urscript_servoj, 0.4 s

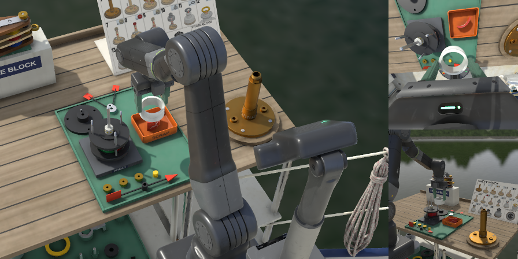R joints -5 31 89 0 59 5, 530 -28 227, 0 0 -100, 0 -100 0, 71. Torso joints 522. Base. Camera -601 515 1580, 56 -34 -76, -46 -89 6
servoj([-0.0792, 0.5418, 1.5588, -0.0006, 1.0355, 0.0842])
rq_move(90)
set_torso([0.522])
set_base([0.000, 0.000, 0.0000])

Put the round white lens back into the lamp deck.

servoj([-0.2315, 0.5515, 1.4050, 0.0010, 1.1815, 0.2359])
rq_move(101)
set_base([0.000, 0.000, 0.0005])
